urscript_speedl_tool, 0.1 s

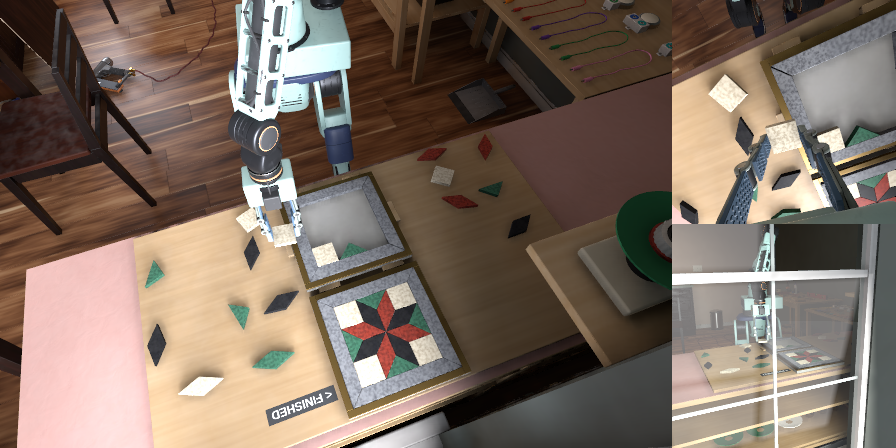R -153 786 457, 2 99 -11, 98 0 20, 48. Base. Camera 870, -4 86 51, 100 4 0

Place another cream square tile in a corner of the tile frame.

speedl(in_tool([0.149, 0.169, -0.010, -0.02, 0.01, -0.34]), a=5)
rq_move(182)
set_base([0.000, 0.000, 0.00])
